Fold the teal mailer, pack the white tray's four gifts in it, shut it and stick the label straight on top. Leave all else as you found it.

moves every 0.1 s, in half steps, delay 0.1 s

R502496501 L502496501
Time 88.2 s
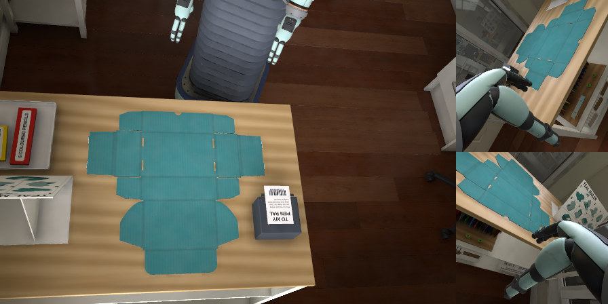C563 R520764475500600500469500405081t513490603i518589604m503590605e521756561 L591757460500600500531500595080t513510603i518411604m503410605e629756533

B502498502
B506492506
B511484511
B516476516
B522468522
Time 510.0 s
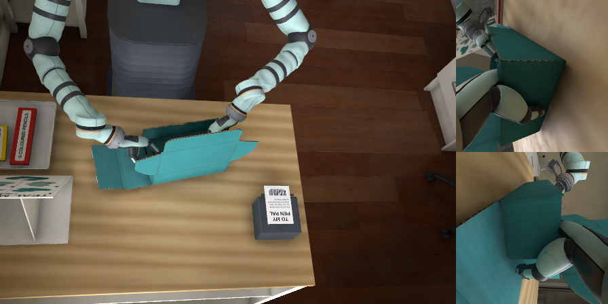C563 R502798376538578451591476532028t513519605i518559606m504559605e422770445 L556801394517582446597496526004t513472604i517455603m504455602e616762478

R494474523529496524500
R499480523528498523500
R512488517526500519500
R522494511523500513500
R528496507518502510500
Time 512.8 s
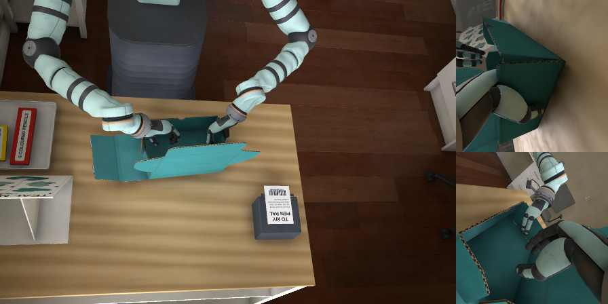C563 R515781386519598491595485528028t513519605i518559606m504559605e431750427 L556801394516582445597498524004t513470604i517453604m503453603e616762479

R541550510
R535554511
R532554511
R523544506
R515534504
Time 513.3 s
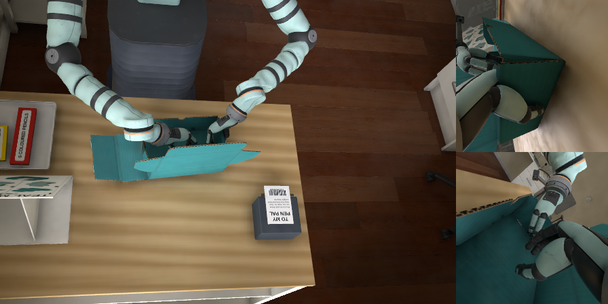C563 R527796388521598492594482528028t513519605i518559606m504559605e442757430 L556801394516582445597498524004t513470604i517453604m503453603e616762479

R506526502
R502524501
R500524500
R501524498t499499500
hold
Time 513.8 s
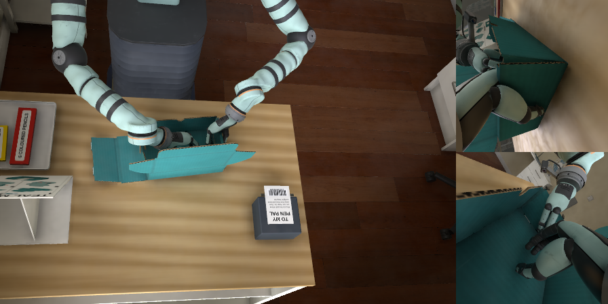C563 R529802389521597491594482528026t513521604i518559606m504559605e445759432 L555801394518582446597496525004t512470604i517454603m503453603e616762478

Rt499497501
R504522498t500496501
Rt500495501
Rt499495502 Lt502482493i500508497m500502499
Rt499494502 L504516498t501494498i500503499m500501500
Lt500501500i500499500m500499500
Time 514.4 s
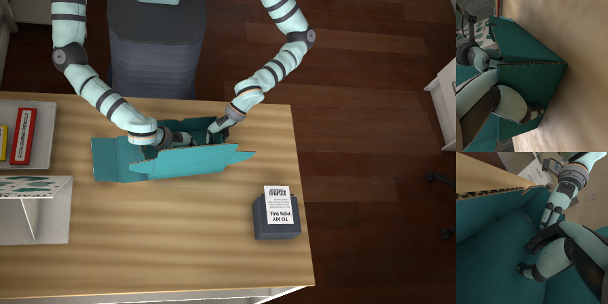C563 R528802389520598491595484528025t513522603i518559606m504559605e446759432 L555801394518582446597496526004t512471604i517454603m503453603e616762478

Rt500493502 L504518498t500501500
Lt500501500i500498500m500498500
R504522498t500492502 Lt501501499i500497500m500497500
Lt501505500i500493501m500494501
Rt500492502 Lt501508499i500491501m500492501
